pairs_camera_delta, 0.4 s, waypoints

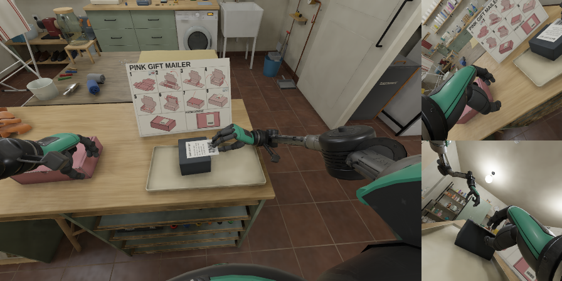R 25 22 650, -89 40 21, -42 -56 -71, 25, tips 15 27 125, 24 67 125, 6 67 125, -10 40 66, -21 39 60. L -330 62 469, 0 60 80, -3 80 -60, 50, tips 15 -14 124, 24 -79 126, 6 -79 125, -10 -40 66, -22 -39 60. Base. Head -19 46. Camera 572, 1 -68 -73

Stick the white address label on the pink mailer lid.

R: position x=-9 y=+1 z=+0 rotation rx=+0.0 ry=+0.0 rz=+0.1 grip=+1 thumb thumb_x=+0 thumb_y=+0 thumb_z=+0 index index_x=+0 index_y=+0 index_z=+0 middle middle_x=+0 middle_y=+0 middle_z=+0 ring ring_x=+0 ring_y=+0 ring_z=+0 little little_x=+0 little_y=+0 little_z=-1 | L: position x=+1 y=+0 z=+0 grip=+1 thumb thumb_x=+0 thumb_y=+0 thumb_z=+0 index index_x=+0 index_y=-1 index_z=-1 middle middle_x=+0 middle_y=+0 middle_z=+0 ring ring_x=+0 ring_y=+0 ring_z=+0 little little_x=+0 little_y=+0 little_z=+0 | base forward=+0 left=+0 turn_left=+0.0 | head pan=+0.1 tilt=+0.0
